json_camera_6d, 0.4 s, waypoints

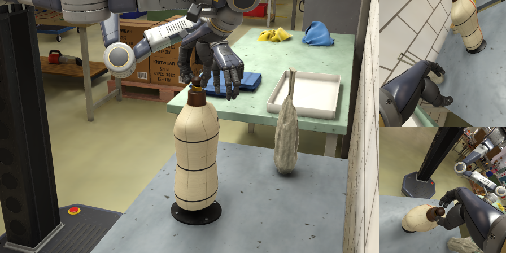R 15 -106 1056, 0 92 40, -66 -30 69, 30, tips 15 25 124, 24 69 125, 6 70 125, -10 40 66, -21 38 59. L 103 -102 1393, 4 95 32, -42 -27 86, 66, tips 15 -6 124, 24 -87 126, 6 -87 125, -10 -40 66, -21 -39 60. Base. Camera 659, 0 -92 -39
{"right": {"position": [0.015, -0.106, 1.056], "rotation": [-0.750, 0.263, -0.606, -0.661, -0.300, 0.688], "gripper": 0.030, "thumb": [0.015, 0.025, 0.124], "index": [0.024, 0.069, 0.125], "middle": [0.006, 0.070, 0.125], "ring": [-0.010, 0.040, 0.066], "little": [-0.021, 0.038, 0.059]}, "left": {"position": [0.103, -0.102, 1.393], "rotation": [-0.905, 0.170, -0.390, -0.424, -0.273, 0.864], "gripper": 0.066, "thumb": [0.015, -0.006, 0.124], "index": [0.024, -0.087, 0.126], "middle": [0.006, -0.087, 0.125], "ring": [-0.010, -0.040, 0.066], "little": [-0.021, -0.039, 0.060]}, "base": [0.000, 0.000, 0.000]}

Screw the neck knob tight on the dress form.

{"right": {"position": [0.015, -0.109, 1.054], "rotation": [-0.690, 0.283, -0.666, -0.724, -0.271, 0.634], "gripper": 0.029, "thumb": [0.015, 0.024, 0.124], "index": [0.024, 0.069, 0.125], "middle": [0.006, 0.070, 0.125], "ring": [-0.010, 0.040, 0.066], "little": [-0.021, 0.039, 0.059]}, "left": {"position": [0.103, -0.102, 1.392], "rotation": [-0.905, 0.170, -0.390, -0.424, -0.272, 0.864], "gripper": 0.066, "thumb": [0.015, -0.006, 0.124], "index": [0.024, -0.088, 0.126], "middle": [0.006, -0.088, 0.125], "ring": [-0.010, -0.040, 0.066], "little": [-0.021, -0.040, 0.060]}, "base": [0.000, 0.000, 0.000]}
